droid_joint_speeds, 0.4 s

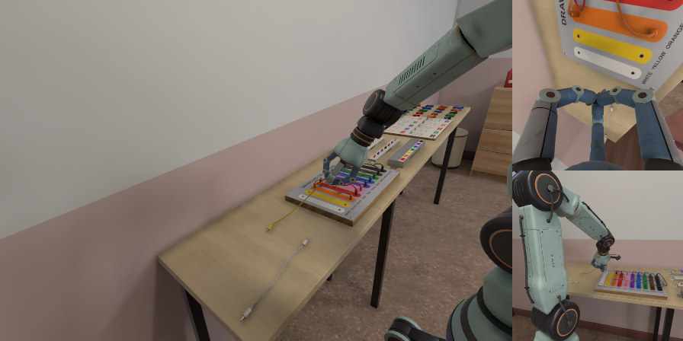R joints 21 -11 129 46 39 146, 399 -43 113, 43 25 -87, -87 38 -33, 4, tips 0 -11 133, 6 4 130, -10 6 133. Torso joints 87. Base. Camera 53 584 495, 66 -62 -42, -72 -69 -9

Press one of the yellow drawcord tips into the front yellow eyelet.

[0.47, 0.22, 0.38, 1.01, 0.09, -0.63, 1.00, 0.000, 0.000, 0.000, 0.000, 0.000, 0.000, 0.000, 0.002, 0.000, 0.000, 0.000, 0.000, 0.000]
